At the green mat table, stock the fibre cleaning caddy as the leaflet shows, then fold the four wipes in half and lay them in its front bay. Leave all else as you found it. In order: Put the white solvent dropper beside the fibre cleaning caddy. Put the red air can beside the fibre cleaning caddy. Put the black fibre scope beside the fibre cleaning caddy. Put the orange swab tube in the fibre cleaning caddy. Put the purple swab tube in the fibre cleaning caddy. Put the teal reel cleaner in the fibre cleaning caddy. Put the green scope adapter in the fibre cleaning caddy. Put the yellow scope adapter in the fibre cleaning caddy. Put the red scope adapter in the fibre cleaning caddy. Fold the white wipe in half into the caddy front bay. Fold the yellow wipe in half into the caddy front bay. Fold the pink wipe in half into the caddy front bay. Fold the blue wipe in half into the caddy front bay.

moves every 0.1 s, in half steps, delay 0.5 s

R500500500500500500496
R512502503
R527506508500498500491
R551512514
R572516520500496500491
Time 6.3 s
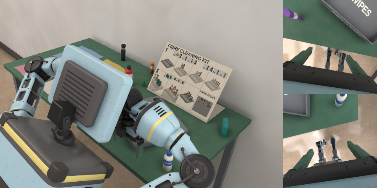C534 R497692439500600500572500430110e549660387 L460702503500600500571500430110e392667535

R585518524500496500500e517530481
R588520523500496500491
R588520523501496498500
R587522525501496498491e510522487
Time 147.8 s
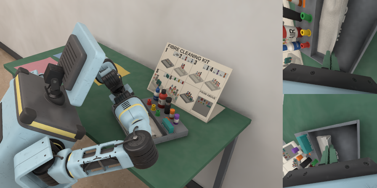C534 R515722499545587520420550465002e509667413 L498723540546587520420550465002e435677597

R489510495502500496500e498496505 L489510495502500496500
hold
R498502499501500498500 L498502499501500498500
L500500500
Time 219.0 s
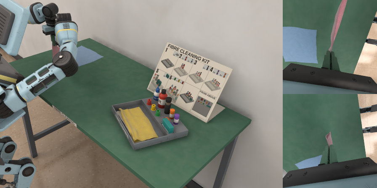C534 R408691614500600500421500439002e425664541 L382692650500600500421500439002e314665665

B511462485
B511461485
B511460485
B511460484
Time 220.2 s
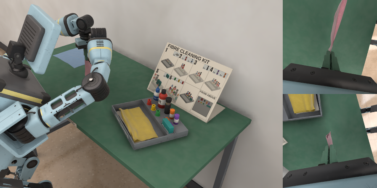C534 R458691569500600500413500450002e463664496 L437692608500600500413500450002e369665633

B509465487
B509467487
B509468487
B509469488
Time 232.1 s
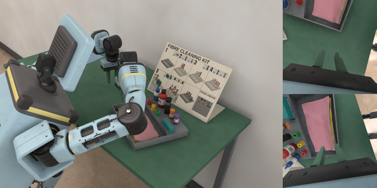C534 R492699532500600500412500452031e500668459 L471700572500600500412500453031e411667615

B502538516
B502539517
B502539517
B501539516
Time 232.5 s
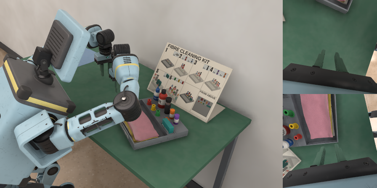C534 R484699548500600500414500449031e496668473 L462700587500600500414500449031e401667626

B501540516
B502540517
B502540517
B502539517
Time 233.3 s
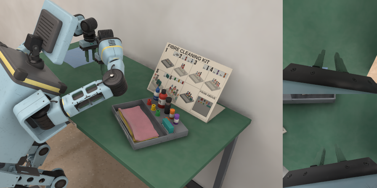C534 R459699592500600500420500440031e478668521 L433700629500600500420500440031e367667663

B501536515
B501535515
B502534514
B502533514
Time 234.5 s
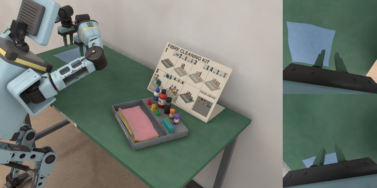C534 R423699642500600500429500430031e453668571 L393700674500600500428500430031e325667698

B501516507
B501514506
B500512505
B500509504
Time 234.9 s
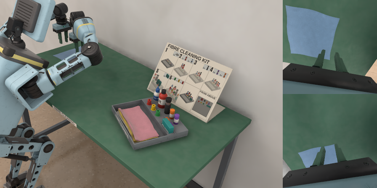C534 R414699652500600500431500428031e445668584 L383700684500600500430500428031e314667706

B500506502
B500504501
hold
hold
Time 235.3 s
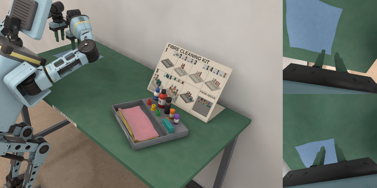C534 R408699660500600500432500426031e439668593 L375700691500600500432500427031e304667712

hold
R505508509 L505508509
R511518520 L511518520
R520532535 L519530537
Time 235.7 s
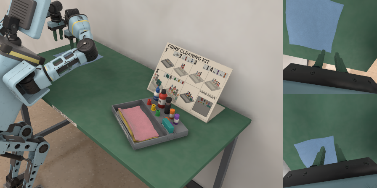C534 R406699662500600500433500426031e438668595 L373700692500600500432500426031e302667714

R526540544 L526538546
R529544550 L527544549
R528542551 L527544549
R527542549 L525542548
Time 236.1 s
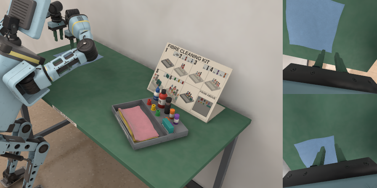C534 R407701663500600500433500426031e438669596 L374702694500600500432500426031e303668714

R526544546 L526546546e511518500
R524552541 L524550541
R520556535 L520554535
R513558525 L513556525
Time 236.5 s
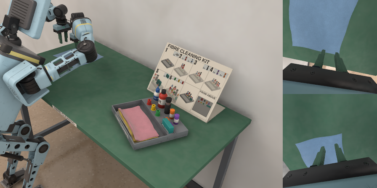C534 R413710674500600499433499426031e435674602 L380711705499600500432499426031e306674715

R507554514 L507554514
R505540504 L504542506
R502528501 L502528501
R500514500 L500514500
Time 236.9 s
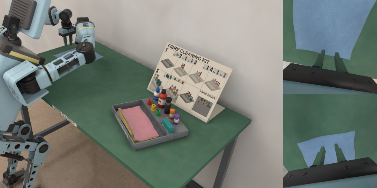C534 R418721683500600500432500426031e433680608 L385722714499600500432499426031e309679715

hold
hold
R500500500
R500502500 L500502500
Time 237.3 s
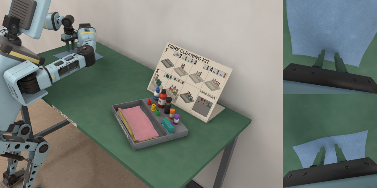C534 R419731685500600500433500426031e433685609 L386731715500600500432500426031e309684716

R500506500 L500504500
R500508500 L500508500
R500506500 L500508500
R500506500 L500506500
R500508500 L500506500
L500508500
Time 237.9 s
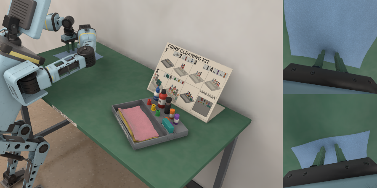C534 R419731685500600500433500426031e433686609 L386732716500600500432500426031e309685716

R500506500
hold
hold
R500508500
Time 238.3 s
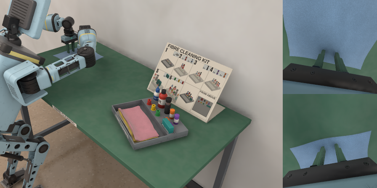C534 R419732685500600500432500426031e433686609 L386733716500600500432500426031e309685716

hold
hold
R500506500
hold
hold
R500506500500500500495 L500508500500500500495
hold
R500508500
hold
R502508501500500500493 L501508503500500500493
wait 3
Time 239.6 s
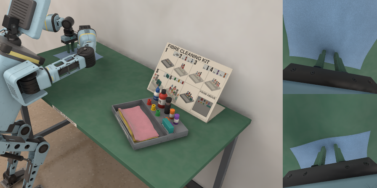C534 R419732685500600500432500426027e433686609 L386733715500600500432500426027e309685716

R503506503500500500493 L501508503500498500493
hold
R502508501
hold
R501508503500500500494 L502510501500500500494
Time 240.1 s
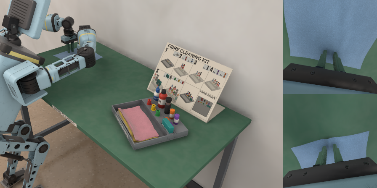C534 R418732685500600500432500426021e433686609 L386733715500600500432500426021e309685716

hold
L501508503
hold
hold
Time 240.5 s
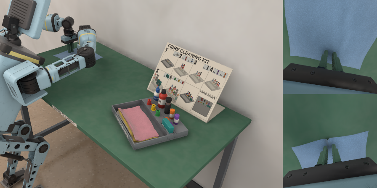C534 R419732685500600500432500426015e433686609 L386733715500600500433500426015e309685716

R502506501
hold
hold
R502508501
hold
L501510503500500500495
hold
L501508503
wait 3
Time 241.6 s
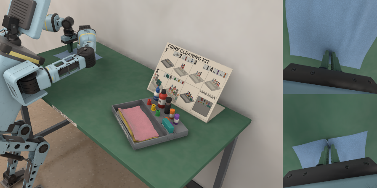C534 R418732685500600500433500426009e434686609 L386733715500600500433500426008e309686717

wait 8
L499510502
hold
hold
L501508503
hold
hold
hold
hold
hold
hold
hold
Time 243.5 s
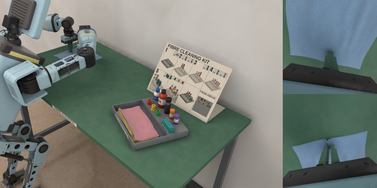C534 R418732685500600500433500426009e434686609 L386733715501600500433500426000e309686717

hold
L501510503
hold
hold
L501508503
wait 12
L501510503
hold
hold
hold
R504504502 L501506503
R504502502 L501504503
hold
R502502501501500498495 L500504500
hold
hold
hold
hold
L499498502
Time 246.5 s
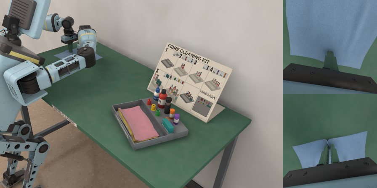C534 R419732685500600501433500426002e434686609 L386733715500600500433500426000e309686717

L499494502499500502514
L502494501
L503496499
hold
L500500500500500500516
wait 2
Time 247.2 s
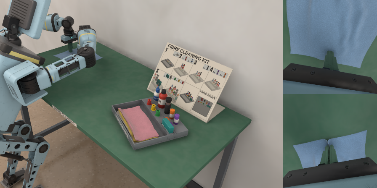C534 R419732685500600501433501426002e434686609 L386732716500600500433500426010e309685716

hold
L500500500500500500512
hold
hold
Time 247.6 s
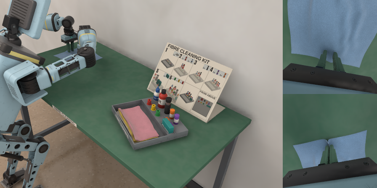C534 R419732685500600501433501426002e434686609 L386732715500600500433500426030e309685716

hold
hold
L500502500
L500504500
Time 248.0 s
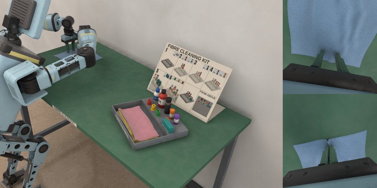C534 R419732685500600501433501426002e434686609 L386732715500600500433500426042e309685716

hold
hold
L500502500
hold
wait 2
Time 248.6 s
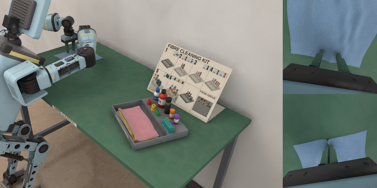C534 R419732685500600501433501426002e434686609 L386732715500600500433500426042e309685716

L502502501
L502506501
L500508500
L500508500
L500510500
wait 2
L500508500
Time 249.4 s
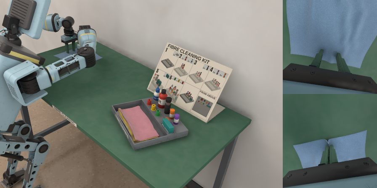C534 R419732685500600501433501426002e434686609 L386733716500600500433500426042e309686716

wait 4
L500510500500500500496
hold
L500508500
hold
L502508501500500500495
hold
hold
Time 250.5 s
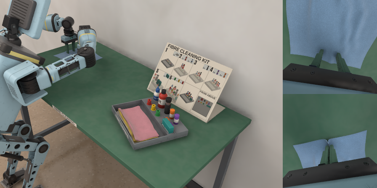C534 R419732685500600501433501426002e434686609 L386733715500600500433500426039e309686717

hold
L500510500500500500494
hold
L501508503
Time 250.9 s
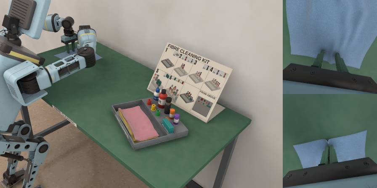C534 R419732685500600501433501426002e434686609 L386733715500600500433500426035e309686717

hold
L500508500500500500496
hold
hold
L501510503
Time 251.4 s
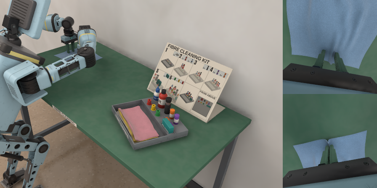C534 R419732685500600501433501426002e434686609 L386733715500600500433500426030e309686717

L501508503500500500495
hold
hold
hold
L500510500500500500495
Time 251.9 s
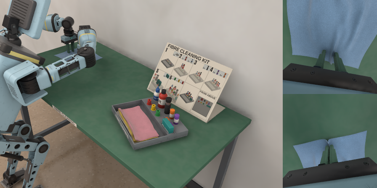C534 R419732685500600501433501426002e434686609 L386733715500600500433500426027e309686717

hold
hold
L501508503
L501508503500500500495
hold
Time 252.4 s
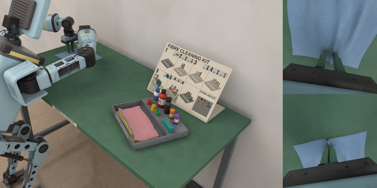C534 R419732685500600501433501426002e434686609 L386733715500600500433500426019e309686717

hold
hold
L500508500500500500495
hold
hold
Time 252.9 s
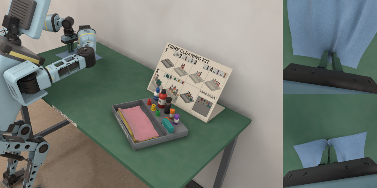C534 R419732685500600501433501426002e434686609 L386733715500600500433500426015e309686717

hold
L501510503499500502497
L501510503499500502497
L501508503
hold
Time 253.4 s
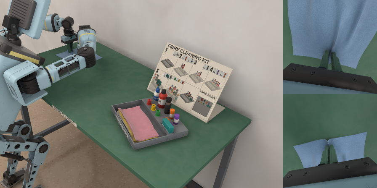C534 R419732685500600501433501426002e434686609 L386733715500600500433500426011e309686717

hold
hold
hold
hold
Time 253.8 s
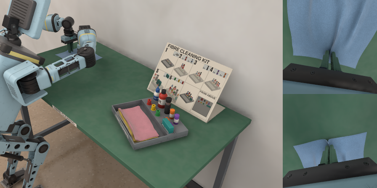C534 R419732685500600501433501426002e434686609 L386733715500600500433500426008e309686716

L501510503
hold
L501508503
hold
hold
hold
hold
hold
L501510503
hold
L501508503
hold
hold
hold
hold
hold
L501510503
hold
L501508503
hold
hold
hold
hold
hold
hold
L501510503
hold
L501508503
hold
hold
hold
hold
hold
hold
hold
L501510503
hold
L501508503
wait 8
L501510503
hold
hold
L501502503
hold
L501504503501500498495
hold
L502504501500500500500
hold
hold
hold
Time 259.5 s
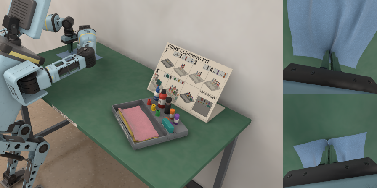C534 R419732685500600501433500426002e434686609 L386733715500600500433500426007e309686716

hold
hold
hold
R500492500 L501494503
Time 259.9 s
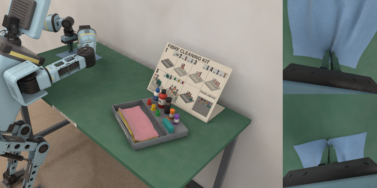C534 R419732685500600501433501426002e434686609 L386733715500600500433500426007e309686717

R500480500 L499482502
R499464502 L500464500
R499452502 L500452500
R500448500 L501448498
R500448500 L500448500
R500448500 L500450500
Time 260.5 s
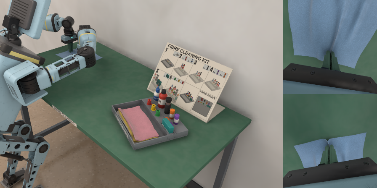C534 R419730685500600501432501426002e433685609 L386731716500600500432500426002e309685716

R500448500 L500448500e505466489
R500448500 L498448499
R500448500 L500448500
R498450499 L497450497
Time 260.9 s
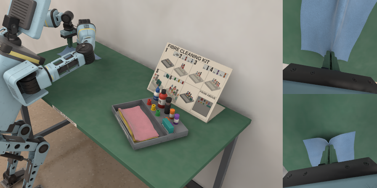C534 R419721685500600501433501426002e432681609 L386722715500600500433500426002e310682715

R494452493 L494450493
R487452485e491466496 L489452486
R481458479e496460485 L481458479
R476464474e501468483 L474464474
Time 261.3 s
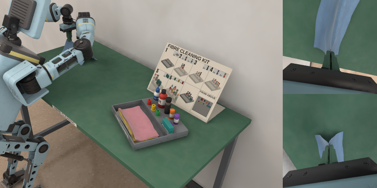C534 R419709685500600501433501426002e429675610 L386710716500600500433500426002e311676713

R473470471e506478481 L472470470
R473474471 L474476469
R477478473 L476480474
R483484479 L483484479
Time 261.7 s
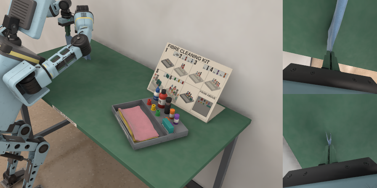C534 R416698682501600500433501426002e427667609 L383699713500600500432500426002e310670711

R489490486 L489490486
R494494493 L494496493
hold
hold
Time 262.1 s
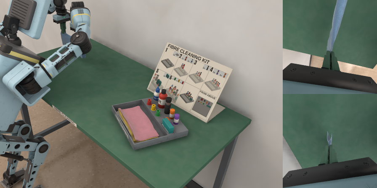C534 R411692677500600501433501426002e428663605 L378693707500600500433500426002e307667712

hold
L500500500
hold
hold
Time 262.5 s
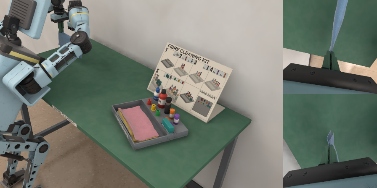C534 R409690674500600501432501426002e428662604 L376692704500600500433500426002e305666712

hold
hold
hold
hold
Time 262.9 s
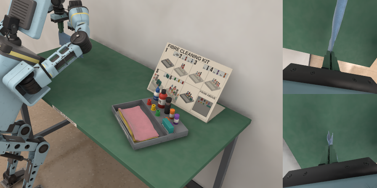C534 R409690674500600500433501426002e428662604 L376691704500600500433500426002e305666712

hold
hold
B500499500
B500497499
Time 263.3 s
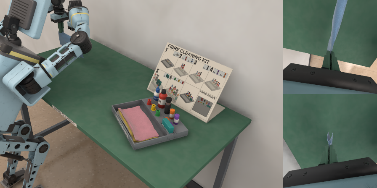C534 R409690674500600500433501426002e428662604 L376691704500600500433500426002e305666712

B500494498
B499492496
B499490495
B499488495
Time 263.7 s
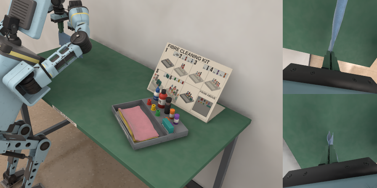C534 R409690674500600500433501426002e428662604 L376692704500600500433500426002e305666712

B499485495
B499483494
B499481492
B499479491
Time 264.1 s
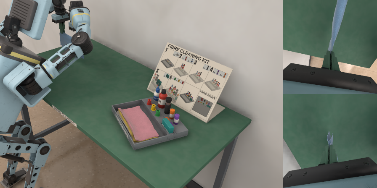C534 R412690671500600500432501427002e431662600 L380692701500600500432500427002e309666710

B499478491
B499476490
B498474489
B498472489
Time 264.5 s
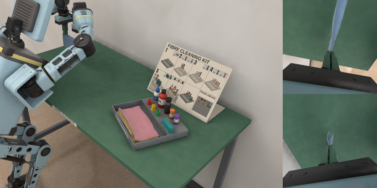C534 R419690663500600500430501428002e436662592 L387692695500600500430500428002e316666705

B498470489
B498469487
B498467486
B498466486
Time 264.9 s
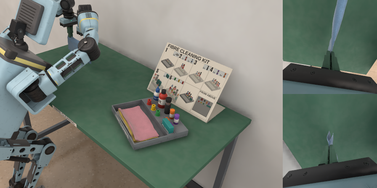C534 R427690654500600500429501430002e442662584 L396692686500600500428500430002e324666699

B497465486
B497464486
B498463485
B498462485
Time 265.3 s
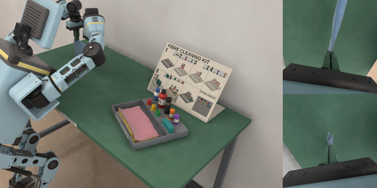C534 R439690640500600500426501433002e451662570 L410692673500600500426500433002e338666689

B497462485
B497461484
B497460484
B497460484
